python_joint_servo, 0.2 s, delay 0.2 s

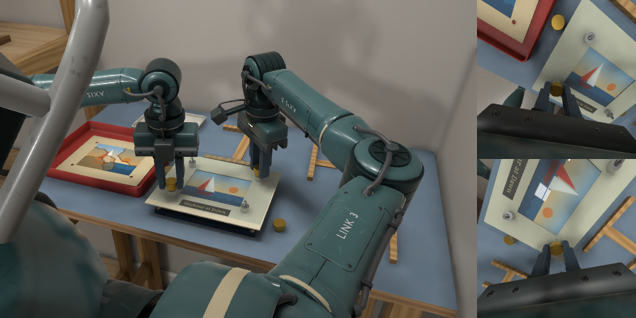R joints 91 21 -85 68 -91 96 -89, 565 -120 67, 0 -1 -100, 69 72 0, 24. L joints 89 18 -82 89 -90 97 89, 465 30 67, -1 0 -100, 31 -95 0, 23. Torso joints 324. Base. Camera -81 -269 546, 79 24 -57, 30 -95 2
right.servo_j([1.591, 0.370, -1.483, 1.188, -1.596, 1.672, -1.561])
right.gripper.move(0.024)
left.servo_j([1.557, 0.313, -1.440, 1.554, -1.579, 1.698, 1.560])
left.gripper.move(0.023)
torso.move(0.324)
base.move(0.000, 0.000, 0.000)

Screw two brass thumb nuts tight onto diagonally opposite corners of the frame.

right.servo_j([1.604, 0.371, -1.499, 1.185, -1.579, 1.660, -0.600])
right.gripper.move(0.019)
left.servo_j([1.561, 0.314, -1.439, 1.555, -1.578, 1.694, 0.588])
left.gripper.move(0.019)
torso.move(0.322)
